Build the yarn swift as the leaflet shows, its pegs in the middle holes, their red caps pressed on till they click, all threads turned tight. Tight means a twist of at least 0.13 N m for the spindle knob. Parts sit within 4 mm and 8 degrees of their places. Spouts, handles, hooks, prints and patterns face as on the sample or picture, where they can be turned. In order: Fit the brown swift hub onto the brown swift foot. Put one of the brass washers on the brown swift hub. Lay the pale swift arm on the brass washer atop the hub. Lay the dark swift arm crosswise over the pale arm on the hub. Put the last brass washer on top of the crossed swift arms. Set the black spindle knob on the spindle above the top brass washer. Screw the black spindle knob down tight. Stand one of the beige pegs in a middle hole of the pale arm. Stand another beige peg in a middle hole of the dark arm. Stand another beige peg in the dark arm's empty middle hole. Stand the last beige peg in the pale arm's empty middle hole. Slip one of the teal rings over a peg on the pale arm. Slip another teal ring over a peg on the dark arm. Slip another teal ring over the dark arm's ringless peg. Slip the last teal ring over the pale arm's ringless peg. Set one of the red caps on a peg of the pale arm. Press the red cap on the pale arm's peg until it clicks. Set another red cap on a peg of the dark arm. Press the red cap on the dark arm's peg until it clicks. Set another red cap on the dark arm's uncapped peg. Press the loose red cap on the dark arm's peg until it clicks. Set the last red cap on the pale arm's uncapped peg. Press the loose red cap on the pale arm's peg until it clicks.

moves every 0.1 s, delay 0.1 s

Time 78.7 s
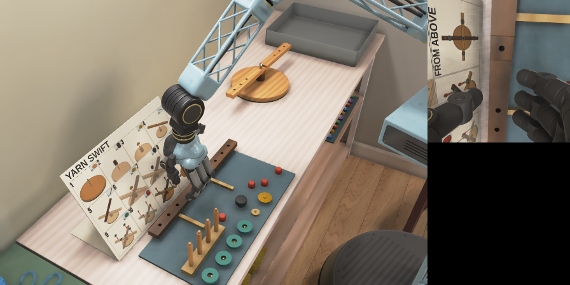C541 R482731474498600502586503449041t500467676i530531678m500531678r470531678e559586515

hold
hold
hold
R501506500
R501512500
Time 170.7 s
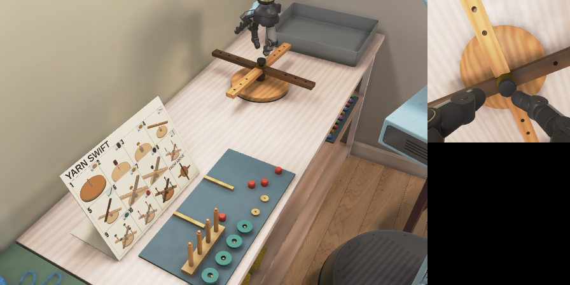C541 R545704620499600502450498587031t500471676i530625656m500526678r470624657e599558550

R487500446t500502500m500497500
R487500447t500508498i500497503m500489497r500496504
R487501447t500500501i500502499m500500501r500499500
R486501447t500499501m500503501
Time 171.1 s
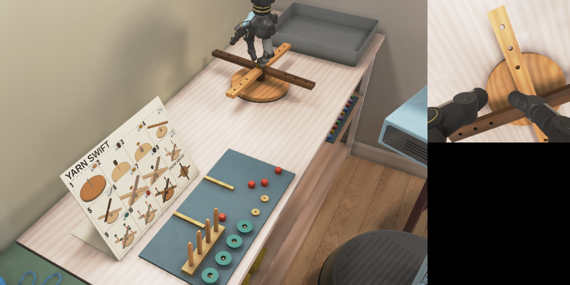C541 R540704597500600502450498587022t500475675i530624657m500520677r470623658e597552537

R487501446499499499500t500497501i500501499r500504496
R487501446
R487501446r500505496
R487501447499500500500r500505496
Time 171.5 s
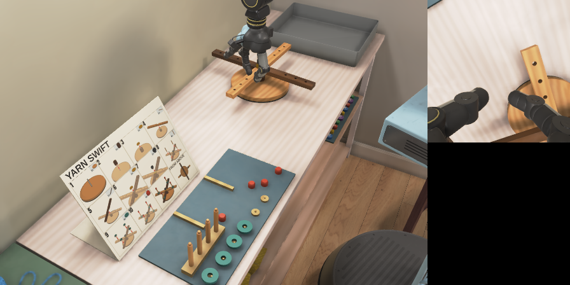C541 R534704574500600502449498586025t500475676i530624658m500523678r470620661e594548525

R487500447i500502498
R487501447
R487501446499499500500
R487501446
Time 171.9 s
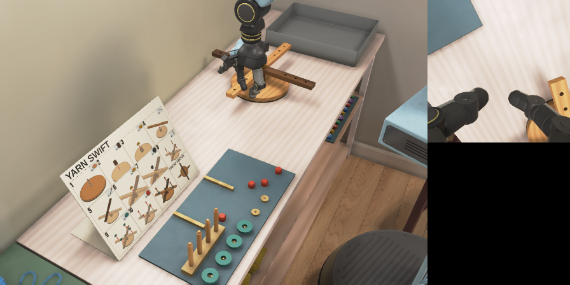C541 R529704551500600502449499586025t500474676i530623659m500523678r470624658e592546513

R487501447i500503497
R487501447
R487500447
R487500447
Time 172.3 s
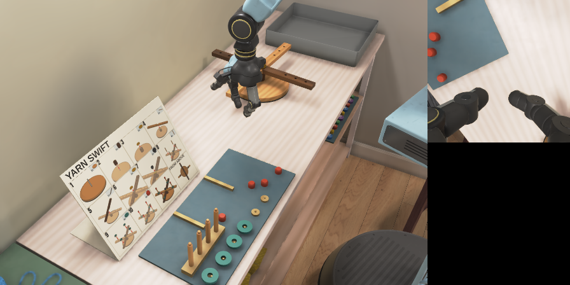C541 R523705528500600501449499586025t500474676i530623659m500523678r470624658e590545501

R487501447
R487501447499499500500
R487501447
R487501447
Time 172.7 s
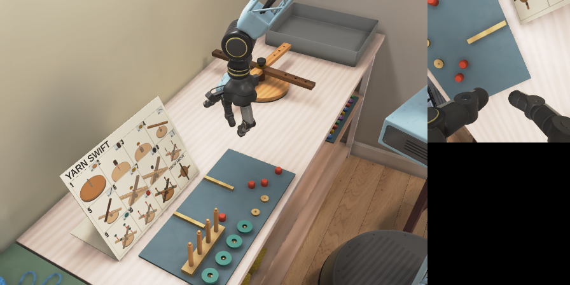C541 R518705505500600501448499586025t500474676i530622659m500523678r470624658e588545489

R487501446
R487501447
R487500447
R487501447499499500500
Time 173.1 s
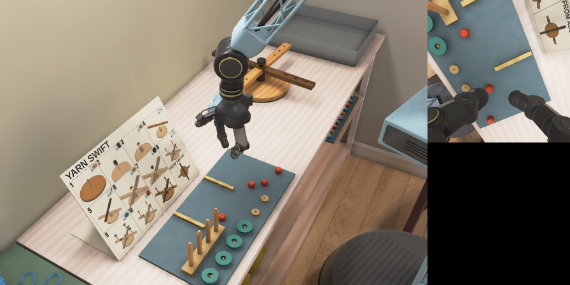C541 R512706482500600501448499585025t500474676i530622659m500523678r470624658e586548477

R487501446
R487501447
R488502449
R490509456
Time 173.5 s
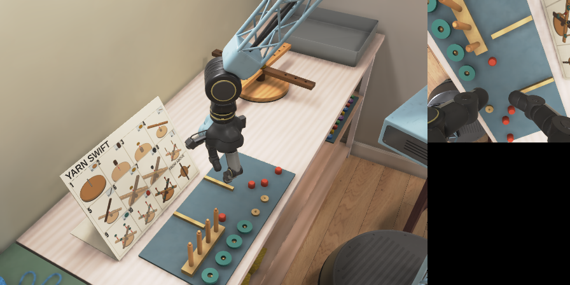C541 R507706459500600500447500585025t500474676i530622659m500523678r470624658e584551465

R491516466
R495518480
R498515492
R500508499
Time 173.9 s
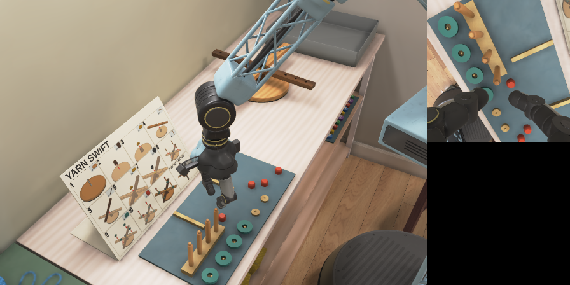C541 R503712444501600501447500585025t500474676i530622659m500523678r470624658e581558456

hold
hold
hold
hold
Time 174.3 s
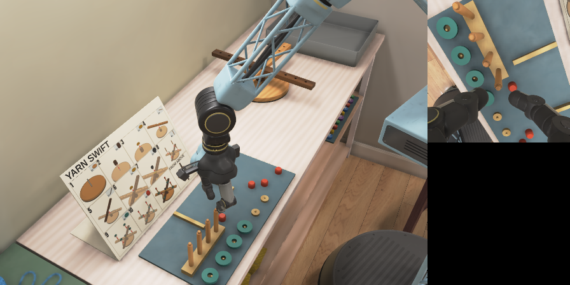C541 R503714444500600500447500585025t500474676i530622659m500523678r470624658e580559456

R500504500
R501508501
R500513501
R500517500
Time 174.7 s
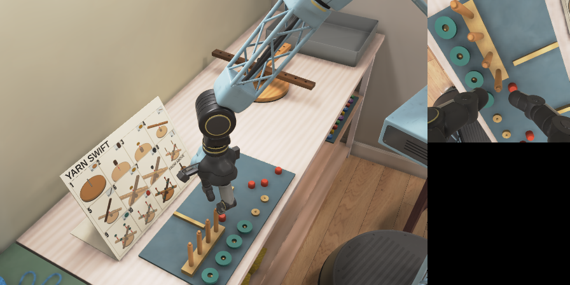C541 R503716444500600500447500585025t500474676i530622659m500523678r470624658e579560456

R501519500
R501517500t500502500i500502498m500498500
R501514500t500505500m500495500
R500510500
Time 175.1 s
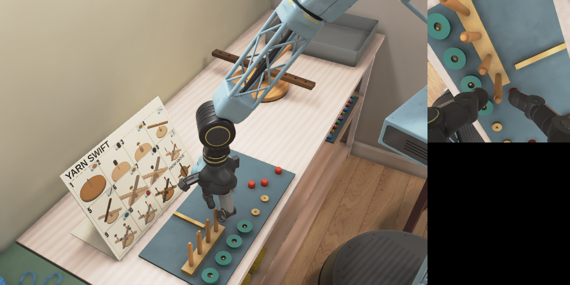C541 R503724444500600500447500585024t500475676i530622660m500522678r470624658e575564455

R500505500t500505500i500503497m500495500
Rt500505500m500495500
Rt500505500m500495500
Rt500505500m500495500
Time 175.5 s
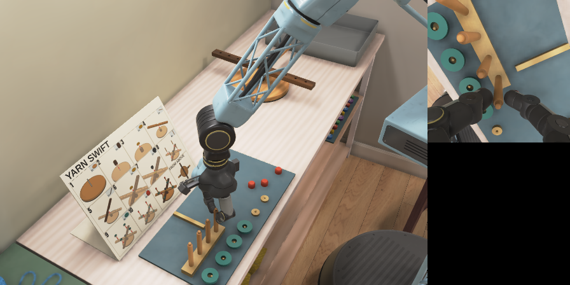C541 R503726444500600500447500585012t500481676i530621660m500516678r470624658e574566455

Rt500501500m500499500
Rt500510496i500502498m500484493r500499501
Rt500519490i500498501m500469483r500496504
Rt500527486i500495504m500459475r500492507
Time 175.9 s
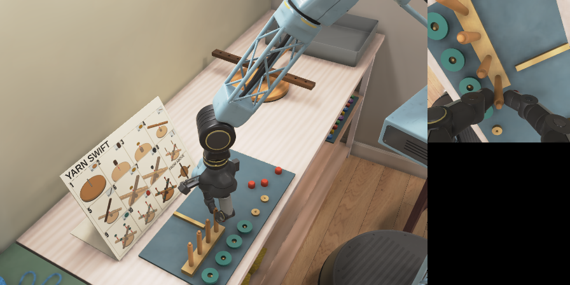C541 R503726444500600500447500585008t500483676i530620661m500514678r470623659e574566455

R500499500i500493505m500461476r500491507
R500493500i500495504m500460476r500492506
R500484501i500497502r500492506
R502470505i500499500r500492505
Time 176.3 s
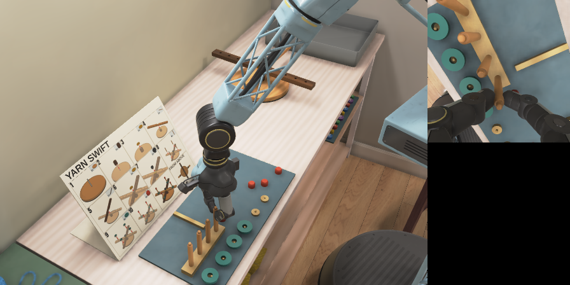C541 R503724444500600500447500585006t500484675i530609670m500513677r470613666e575565455

R505460513
R510465530
R514478545i500504498r500495503
R516489554r500493504
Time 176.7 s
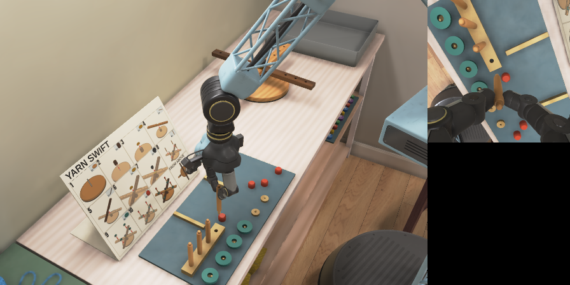C541 R506710453500600500447500585006t500484675i530603673m500513677r470606671e582555460

R517494556
R518495556
R517496557i500499500r500498501
R517496557
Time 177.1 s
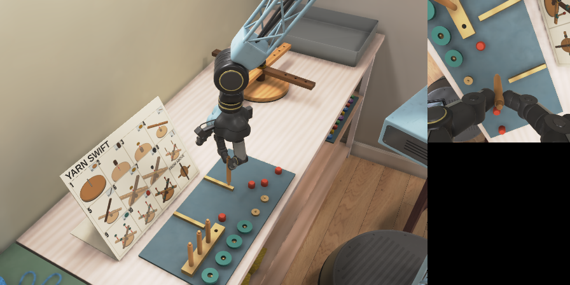C541 R513707477500600500447500585006t500484675i530608670m500513677r470600675e586549473

R517496556i500498501r500498500
R518496556501500500500i500495503
R518496556i500494503r500498501
R518496556i500496502r500497501
